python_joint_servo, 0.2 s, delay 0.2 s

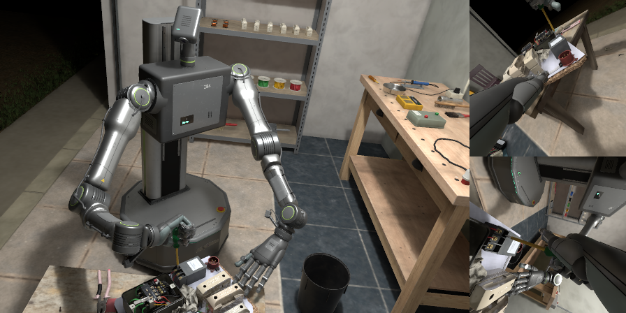R joints 31 46 78 112 -96 -147, 660 -362 177, 61 66 -43, -75 65 -7, 0, tips 78 114 94, 26 51 82, 6 52 72, -15 52 64, -35 51 56. L joints 73 -10 11 48 -61 -75, 750 -156 -3, 2 -7 -100, -10 99 -7, 35, tips 66 -123 88, 32 -170 115, 5 -182 122, -21 -172 116, -48 -146 102. Torso joints 412. Camera 1314 -893 1015, -61 60 -51, 65 75 10
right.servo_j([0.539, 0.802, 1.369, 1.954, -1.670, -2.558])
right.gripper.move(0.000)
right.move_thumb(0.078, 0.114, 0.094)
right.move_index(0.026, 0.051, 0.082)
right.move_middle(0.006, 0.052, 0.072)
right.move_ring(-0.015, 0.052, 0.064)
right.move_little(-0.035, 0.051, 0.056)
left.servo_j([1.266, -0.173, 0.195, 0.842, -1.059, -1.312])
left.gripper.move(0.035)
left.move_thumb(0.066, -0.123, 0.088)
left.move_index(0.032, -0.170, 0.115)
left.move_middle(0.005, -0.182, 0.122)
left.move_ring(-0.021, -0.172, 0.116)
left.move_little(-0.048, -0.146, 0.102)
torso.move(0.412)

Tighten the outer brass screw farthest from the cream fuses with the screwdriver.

right.servo_j([0.552, 0.785, 1.374, 1.876, -1.713, -2.537])
right.move_thumb(0.076, 0.114, 0.095)
right.move_index(0.027, 0.052, 0.078)
right.move_middle(0.006, 0.055, 0.069)
right.move_ring(-0.015, 0.053, 0.062)
right.move_little(-0.035, 0.051, 0.055)
left.servo_j([1.280, -0.180, 0.170, 0.801, -1.059, -1.281])
left.gripper.move(0.021)
left.move_middle(0.002, -0.171, 0.132)
left.move_ring(-0.021, -0.173, 0.116)
left.move_little(-0.048, -0.145, 0.102)
